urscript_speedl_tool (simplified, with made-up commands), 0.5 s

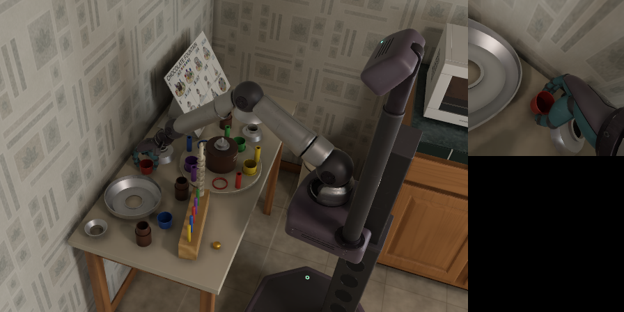R -248 1367 1433, -1 100 0, -96 -1 30, 49, tips 15 14 124, 24 78 125, 6 78 125, -10 40 66, -21 39 60. Base. Camera 1398, 4 67 74, 100 -7 0

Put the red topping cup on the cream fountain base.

speedl(in_tool([0.000, 0.000, 0.000, 0.00, 0.00, 0.00]), a=5)
rq_move(174)
set_thumb([0.001, 0.023, -0.004])
set_index([-0.002, -0.011, -0.002])
set_middle([0.000, -0.010, -0.004])
set_ring([0.000, 0.000, -0.006])
set_little([0.001, 0.000, -0.005])
set_base([0.000, 0.000, 0.000])
